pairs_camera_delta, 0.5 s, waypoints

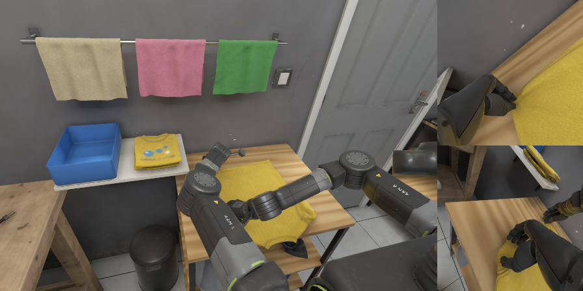R 40 294 819, -7 81 58, -73 -44 52, 40, tips 15 19 125, 21 74 125, 4 74 125, -12 75 122, -28 76 109. L -18 125 1058, -6 81 59, 24 58 -78, 0, tips 13 -40 125, 22 -51 126, 3 -51 126, -13 -47 122, -27 -49 110. Base. Camera 731, 6 -81 -58

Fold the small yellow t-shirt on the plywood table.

R: position x=+0 y=+3 z=+2 grip=-1 thumb thumb_x=+0 thumb_y=+0 thumb_z=+0 index index_x=+0 index_y=+0 index_z=+0 middle middle_x=+0 middle_y=+0 middle_z=+0 ring ring_x=-1 ring_y=+1 ring_z=+0 little little_x=+0 little_y=+0 little_z=+0 | L: position x=+0 y=+3 z=+1 rotation rx=-0.3 ry=-0.1 rz=+0.1 thumb thumb_x=+6 thumb_y=-34 thumb_z=-16 index index_x=-3 index_y=+20 index_z=-9 middle middle_x=+2 middle_y=+10 middle_z=-5 ring ring_x=+0 ring_y=-1 ring_z=+0 little little_x=-1 little_y=-1 little_z=+0 | base forward=+0 left=+0 turn_left=+0.0
